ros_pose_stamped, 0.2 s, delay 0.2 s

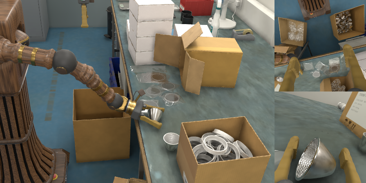R 740 -321 24, 92 -29 -26, -30 -95 0, 94. L 431 0 349, 0 0 -100, 0 100 0, 100. Camera 463 -1392 870, 13 83 -54, 99 -13 4
right_pose: {position: {x: 0.7400, y: -0.3206, z: 0.0244}, orientation: {x: 0.784, y: -0.120, z: 0.602, w: 0.092}}
right_gripper: {position: 0.0940}
left_pose: {position: {x: 0.4305, y: 0.0001, z: 0.3488}, orientation: {x: 0.000, y: -1.000, z: -0.002, w: 0.000}}
left_gripper: {position: 0.1000}

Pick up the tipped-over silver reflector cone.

right_pose: {position: {x: 0.7406, y: -0.3200, z: 0.0241}, orientation: {x: 0.784, y: -0.123, z: 0.601, w: 0.094}}
right_gripper: {position: 0.0540}
left_pose: {position: {x: 0.4306, y: -0.0001, z: 0.3487}, orientation: {x: 0.000, y: -1.000, z: -0.002, w: 0.000}}
